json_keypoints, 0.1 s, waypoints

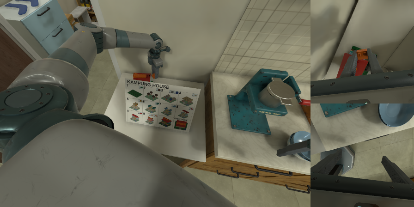R 443 -360 311, 0 0 -100, 0 -100 0, 128. L 661 412 119, 0 0 -100, -49 -87 0, 31. Base. Head 34 58. Camera 113 38 799, 43 30 -85, 56 -83 0
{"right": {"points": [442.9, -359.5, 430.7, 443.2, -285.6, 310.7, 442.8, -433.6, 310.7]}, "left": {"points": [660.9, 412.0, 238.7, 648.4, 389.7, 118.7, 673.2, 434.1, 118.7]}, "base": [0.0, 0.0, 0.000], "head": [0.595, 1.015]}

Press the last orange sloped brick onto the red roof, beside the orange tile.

{"right": {"points": [442.9, -359.2, 431.0, 442.1, -285.1, 311.1, 443.0, -433.1, 310.9]}, "left": {"points": [651.0, 436.9, 265.6, 635.6, 423.2, 145.6, 666.1, 450.4, 145.5]}, "base": [-0.2, -0.2, 0.000], "head": [0.605, 1.016]}
